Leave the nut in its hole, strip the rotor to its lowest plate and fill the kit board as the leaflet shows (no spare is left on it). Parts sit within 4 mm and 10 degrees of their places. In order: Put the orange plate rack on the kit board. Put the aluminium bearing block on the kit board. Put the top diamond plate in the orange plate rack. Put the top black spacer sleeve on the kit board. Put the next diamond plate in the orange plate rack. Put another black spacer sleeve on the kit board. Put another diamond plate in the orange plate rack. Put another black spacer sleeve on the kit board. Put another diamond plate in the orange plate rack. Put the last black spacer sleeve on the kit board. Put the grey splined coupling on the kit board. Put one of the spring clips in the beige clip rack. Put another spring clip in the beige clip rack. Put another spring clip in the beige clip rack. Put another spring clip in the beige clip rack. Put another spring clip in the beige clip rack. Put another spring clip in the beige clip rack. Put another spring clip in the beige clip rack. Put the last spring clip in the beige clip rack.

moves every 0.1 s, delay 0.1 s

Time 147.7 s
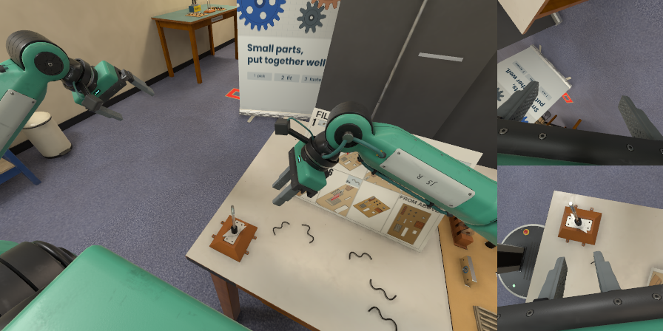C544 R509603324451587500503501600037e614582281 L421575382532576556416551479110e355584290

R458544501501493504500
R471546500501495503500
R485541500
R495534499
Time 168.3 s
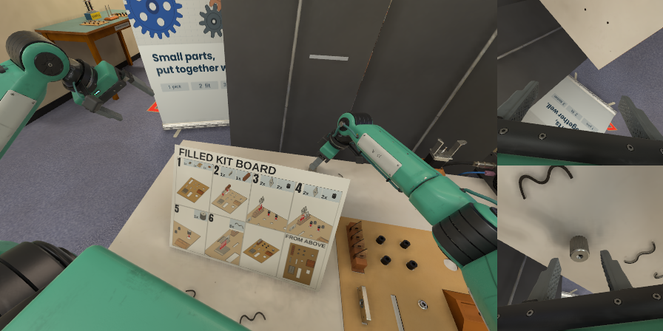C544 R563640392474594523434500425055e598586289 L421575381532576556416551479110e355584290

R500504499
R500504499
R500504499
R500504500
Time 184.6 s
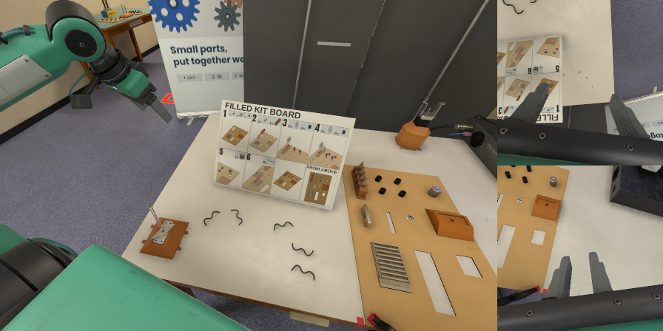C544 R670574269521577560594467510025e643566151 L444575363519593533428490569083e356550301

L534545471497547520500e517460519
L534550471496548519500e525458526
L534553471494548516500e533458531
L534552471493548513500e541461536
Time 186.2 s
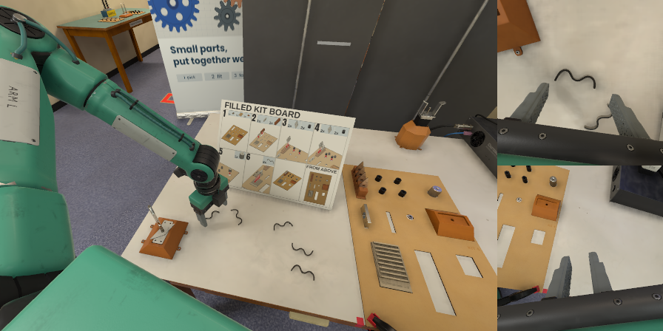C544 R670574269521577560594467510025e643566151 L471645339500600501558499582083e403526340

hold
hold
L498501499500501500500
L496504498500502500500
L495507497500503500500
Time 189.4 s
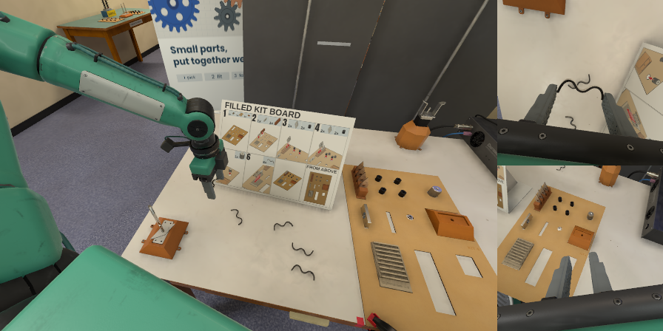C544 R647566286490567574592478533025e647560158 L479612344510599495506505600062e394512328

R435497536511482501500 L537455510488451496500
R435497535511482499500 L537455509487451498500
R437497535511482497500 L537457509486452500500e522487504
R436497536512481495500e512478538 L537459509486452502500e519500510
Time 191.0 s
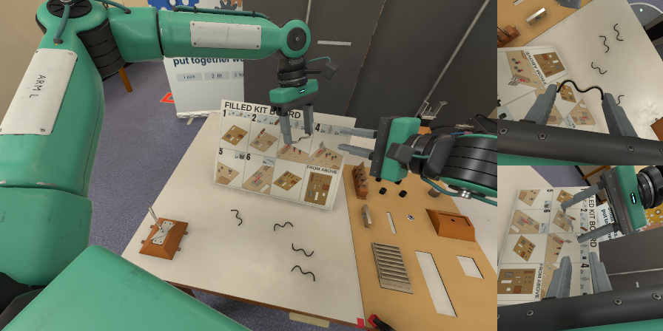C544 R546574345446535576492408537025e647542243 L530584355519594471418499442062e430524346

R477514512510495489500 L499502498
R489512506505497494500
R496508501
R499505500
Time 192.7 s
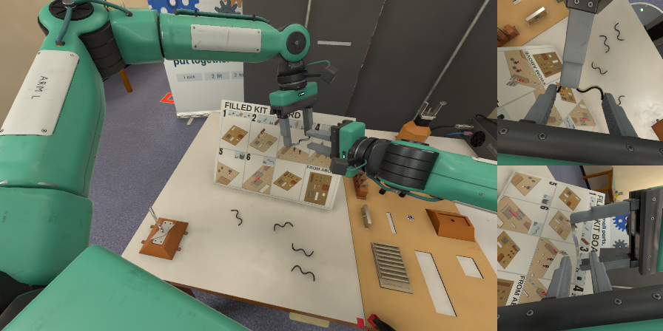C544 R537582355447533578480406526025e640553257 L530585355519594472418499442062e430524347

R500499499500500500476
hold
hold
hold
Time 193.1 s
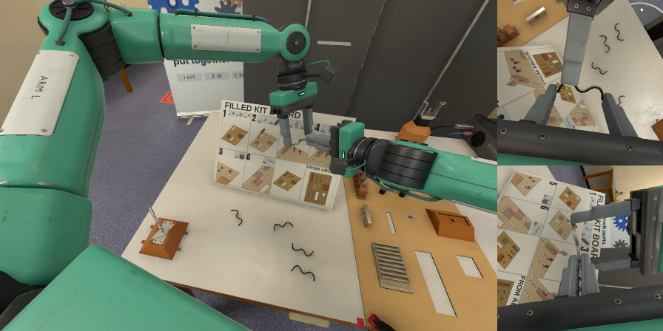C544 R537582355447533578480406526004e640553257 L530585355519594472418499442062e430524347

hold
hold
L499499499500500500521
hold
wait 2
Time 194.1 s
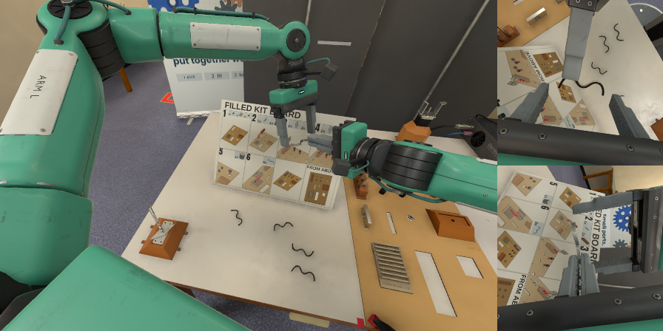C544 R539581352447534578480406527004e642552254 L530582355519594471418499442083e430523346

R520496480491502499500e507463480 L499470501e502497499
R525500481484503498500e502445479 L497463501e502498500
R529503481479505498500e495432479 L497462501e503500501
R532504481478507498500 L497468501e504505503
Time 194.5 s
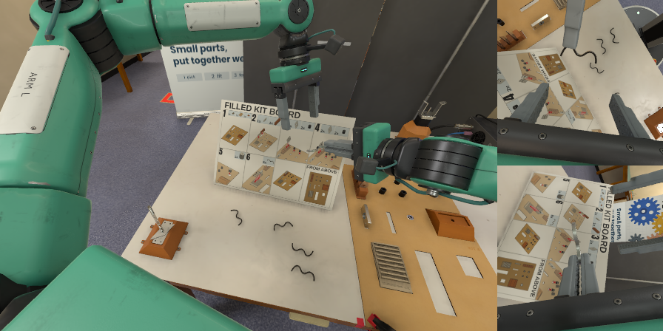C544 R549581344451549572480413545004e644532245 L529568356519594472418499442083e429522346

R534504481477508497500e491449480 L497473501e505507503
R538510479474510496500e496472482 L496475505e504504502
R544519474470512495500e501488485 L493477510e503501501
R549529470468514494500e502496490 L492483511
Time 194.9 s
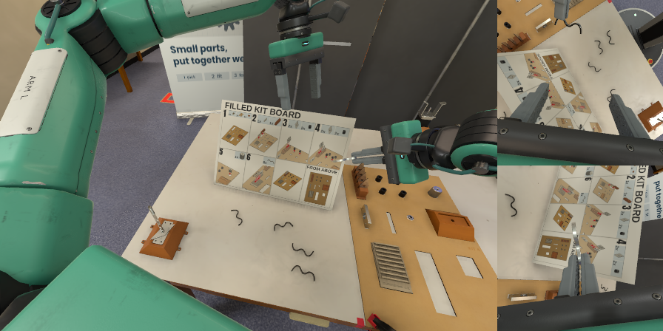C544 R566585336464575556486437576004e642518236 L528558359519594472418499442083e430523346

R550538468468516492500e500498498 L494491508
R551547468469518490500e500505505 L496498504e502494498
R550551469471519489500e502514512 L498501501e501491497
R547554471474517488500e504525516
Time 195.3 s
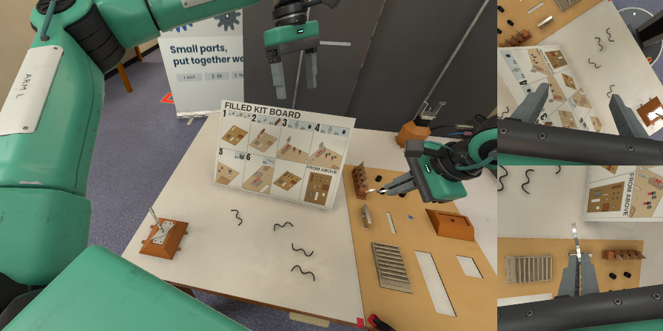C544 R587604323484596524503476597004e643520236 L526556362519594471418499442083e429521345

R541553475478515488500e504529518 L500500499
R530553482484511490500e505535517
R518551488490507493500
R509546493495504496500e502532515
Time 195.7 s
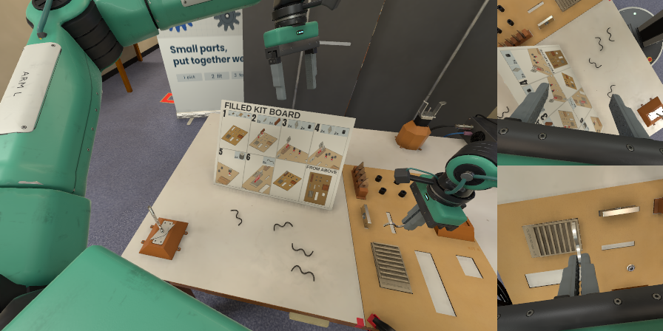C544 R600626315498600501518499598004e645532242 L526556362519594472418499442083e429520345

R503538497e503532510
R500528498e502526507
R500518499
R500508500
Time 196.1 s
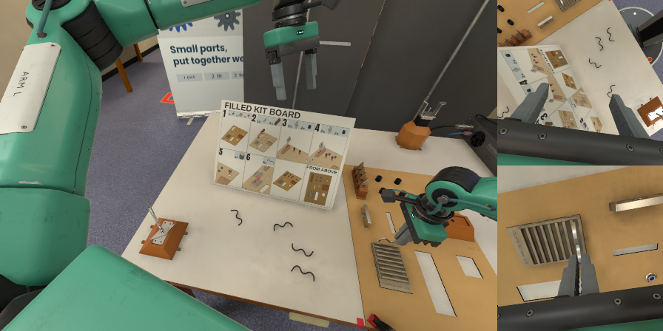C544 R601639314500600500520500598004e646542244 L526556362519594472418499442083e429520345

R499502500
hold
hold
hold
R500501499501500499500
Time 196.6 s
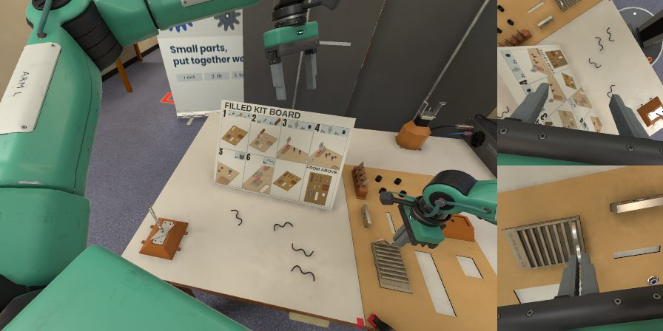C544 R601640314500600500520500598004e646542245 L526556362519594472418499442083e429520345

R500503499502500499500
R500503498503500499500
R501503498
R500503499501500499500
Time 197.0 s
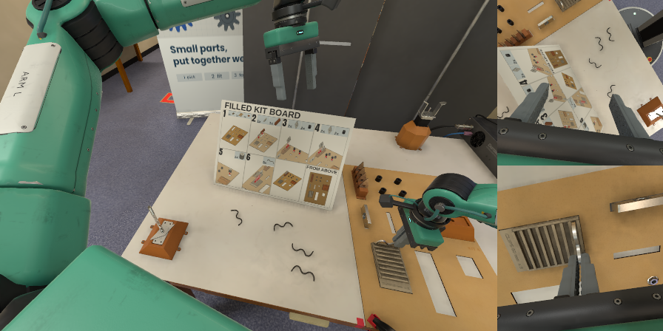C544 R601641314501600503520496598004e647543244 L526556362519594472418499442083e429520345

R500504499
R499505499
R499505499
R499504500
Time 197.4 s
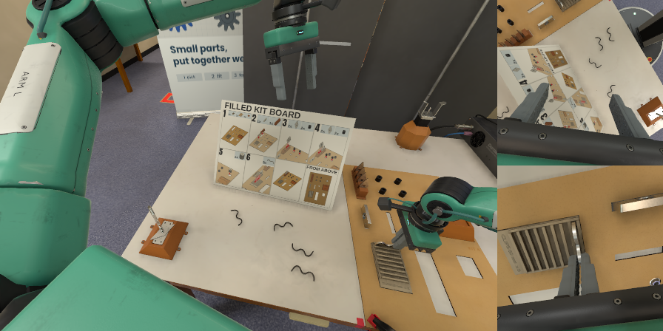C544 R601644314502600503520496598004e646544245 L526556362519594472418499442083e429520345

hold
R500500499
hold
hold
hold
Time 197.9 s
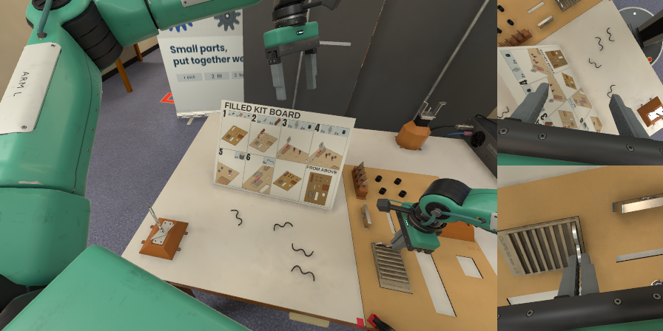C544 R602644314502600503520496598004e646545245 L526556362519594472418499442083e429520345

hold
L498499499
L496498500501500501500
L494497501502500501500
L493495503503500501500e497493496
L491494504503500501500e497491495
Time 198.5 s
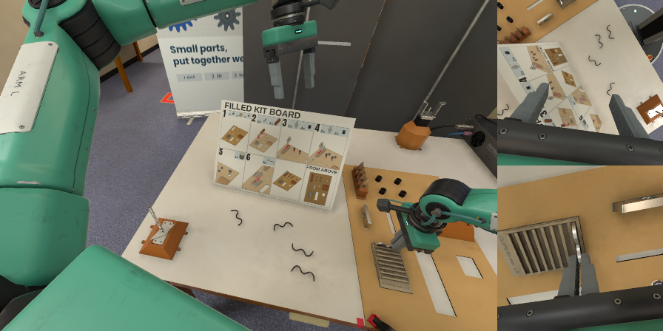C544 R602644314502600503520496598004e646545245 L524555362518595474418500442083e428519344

L488492504504500501500e495490495
L486492505505500501500e493491495
L484491506505500502500e493489493
L482490506505500502500e492488492
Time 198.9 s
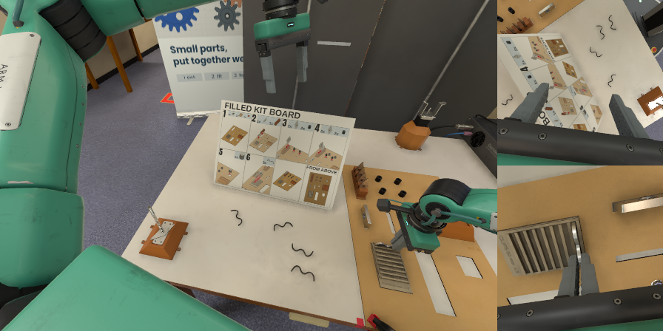C544 R602644314502600503520496598004e647545245 L519552365516597480418502442083e424514341

L480488507506499503500e490487491
L477487508507499503500e488485489
L474486508507500503500e487485487
L472485508507500503500e485485486
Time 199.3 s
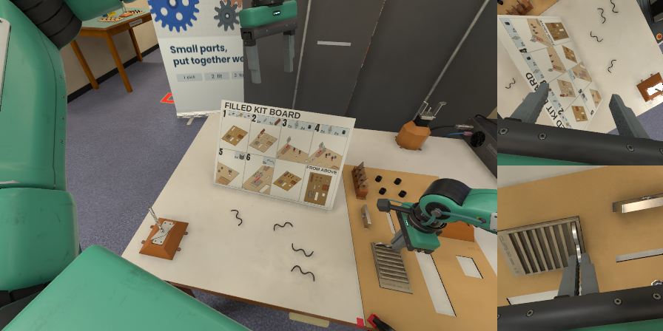C544 R602644314502600503520496598004e646545245 L509547369513599489419504442083e418508337

L470484508507499503500e484485485
L467483508508499503500e483484483
L464483508508499503500e482485482
L462481507507498503500e480485480
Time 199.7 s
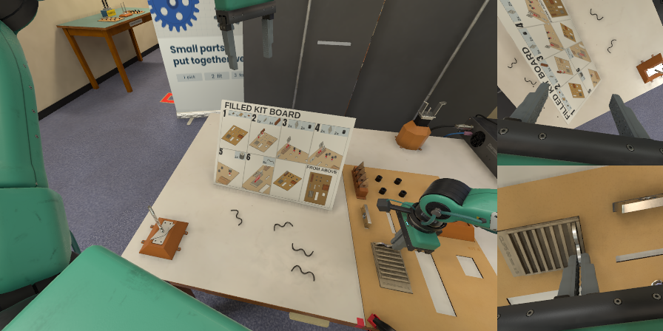C544 R602644314502600503520496598004e647545245 L496541373509600500419507442083e410501329

L460481505507498504500e480486479
L457481504507499504500e478487477
L455482503507499503500e477489476
L454482502506498503500e476491475
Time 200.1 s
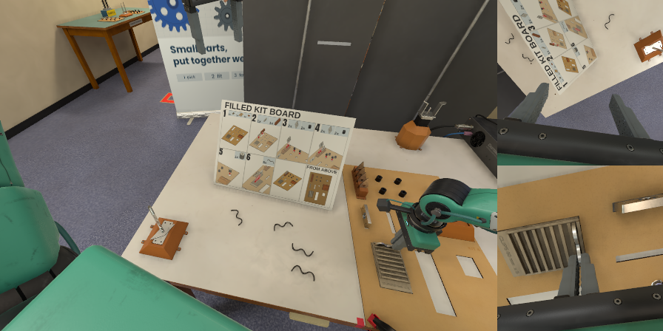C544 R602644314502600503520496598004e647545245 L478533375504599510420509441083e399496319

L452483500506498503500e476493474
L451485498506498503500e475494473
L450486497505498503500e474497473
L450488495505499502500e475500473
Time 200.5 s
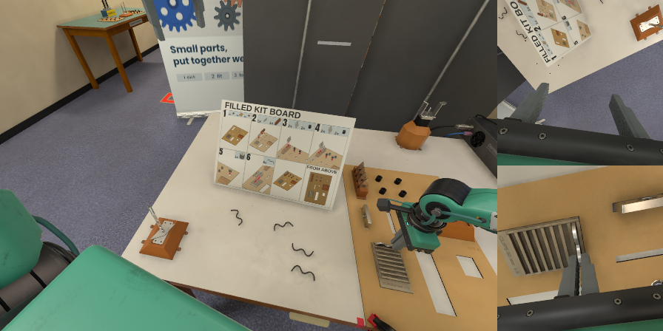C544 R602644314502600503520496598004e647545245 L458527375501598518421511439083e387494307

L450491493504499502500e474503472
L450493491503499502500e474505472
L451496489503499501500e475507473
L453500489503500501500e474511474
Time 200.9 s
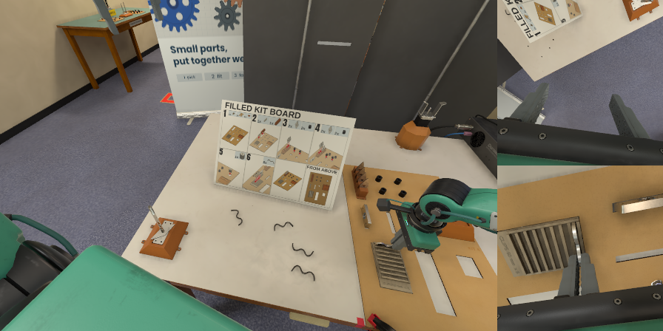C544 R602644314502600503520496598004e647545245 L437525372499597523422514439083e375497294

L456503488502501500500e476514476
L458505487501502500500e477516477
L461508486501502500500e478519478
L464511486501503499500e479521480
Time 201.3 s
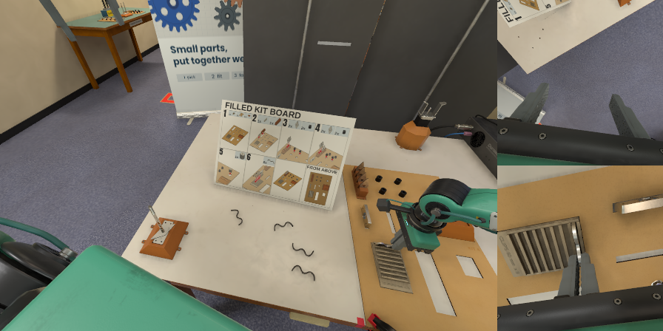C544 R602644315502600503520496598004e647545245 L419527367500597525420516442083e364505284

L468515487500504499500e480523483
L472517488500504499500e482524486
L477519488500505499500e483526488
L482519489500507498500e485526490
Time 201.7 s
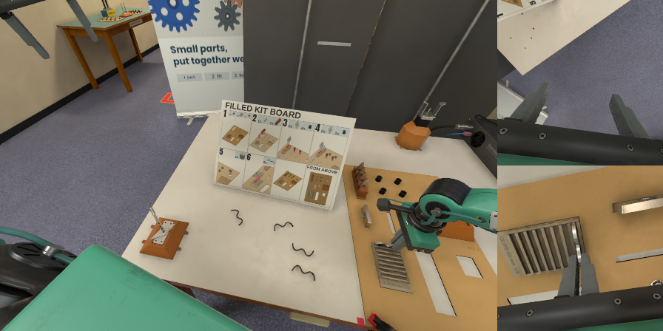C544 R602644315502600503520496598004e647545245 L407535363505596526417518447083e356516277

L487520490500508498500
L491521491500508499500
L495521492500509499500e491528500
L499521494500510499500e492529503
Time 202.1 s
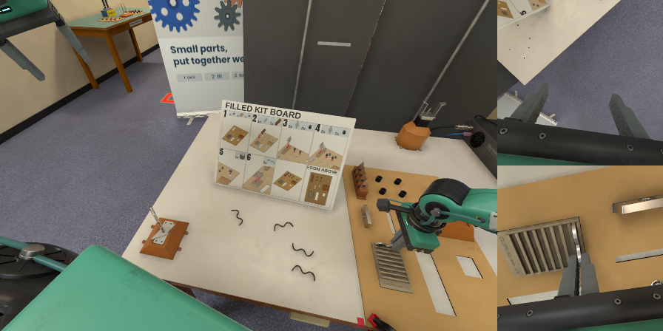C544 R602644315502600503520496598004e647545245 L403544360511596525412521458083e350528274

L504520495500511499500e493530506
L507519496501512499500e495527507
L511517496501512500500e497525510
L513515497502512500500e499526514
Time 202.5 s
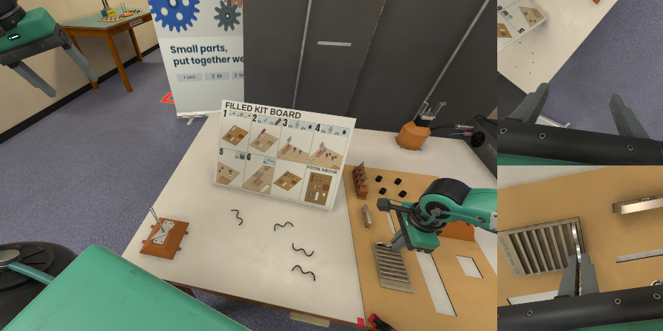C544 R602644315502600503520496598004e647545245 L406553358517596524406523474083e348540276

L516514498502513500500e500526516
L517512498502513501500e502521517
L519510498502513501500e503517517
L520508498503514501500e503516516
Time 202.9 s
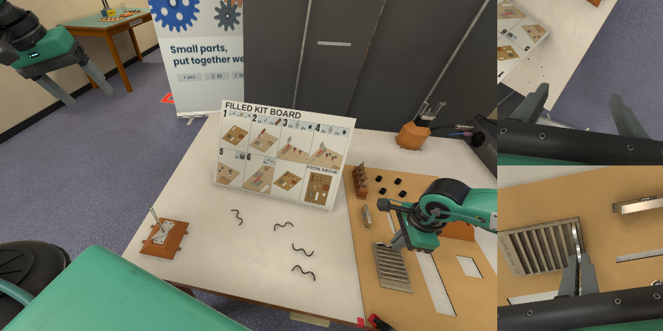C544 R602644315502600503520496598004e647545245 L413558358521595523403523493083e348549282

L520506498504514502500e504514517
L521504498504513502500e505512518
L521503498504513503500e506508519
L521502498504512503500e506506518
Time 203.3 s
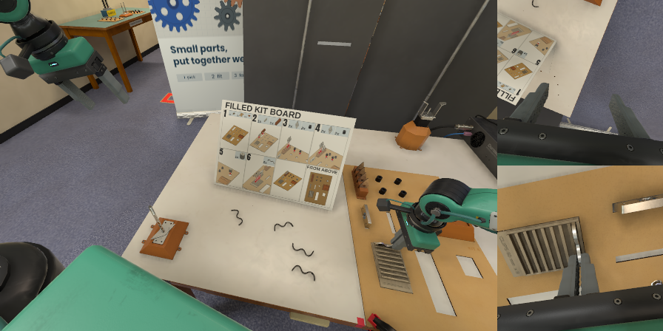C544 R602644315502600503520496598004e647545245 L421561358522594524403519514083e350554288

R500499499 L521500498504512503500e506504518
L519499497504512503500e506503517
L518498497504512504500e506501516
L517498497504511504500e507500515
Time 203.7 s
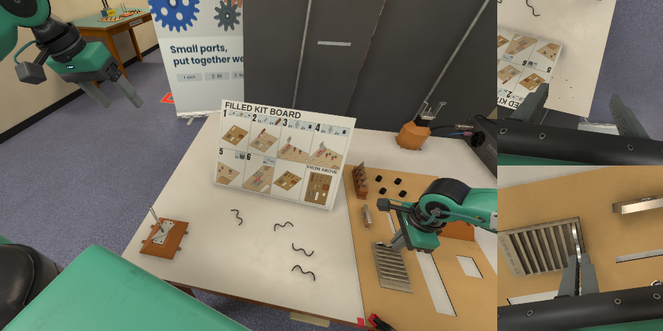C544 R602644315502600503520496598004e647545245 L429561358522594526406513532083e352555294

L517498497504510504500
L516497496505509504500
L514496496505509504500
L512496496504508504500e507497511
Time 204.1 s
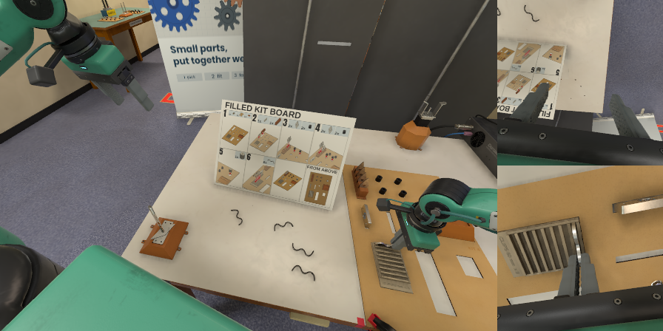C544 R602644315502600503520496598004e647545245 L435560357520594529411505545083e355555299

Re498500502 L511496497503508504500e506494510
L511496497503507504500
L510496497503506503500
L508496496503506503500
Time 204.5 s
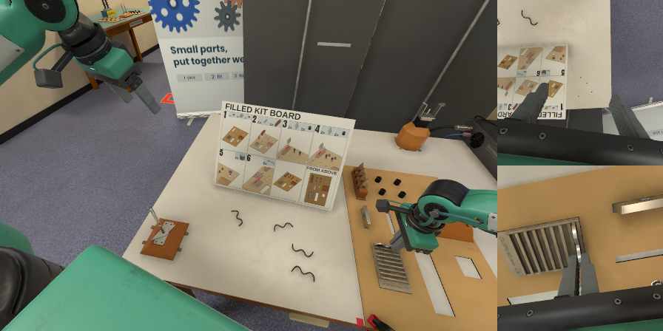C544 R602645315502600503520496598004e647545245 L440560356518593531416498554083e357554303

L507496497503505503500
L506497497503504503500
L505497497502504502500
L504497497502503502500e503497502
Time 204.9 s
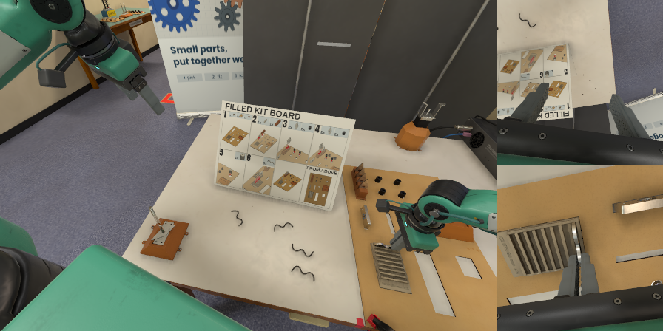C544 R602645315502600503520496598004e647545245 L442559355517593533420493560083e358553306

L503497498
L502497498501502501500e502495500
L502499498e500494498
hold
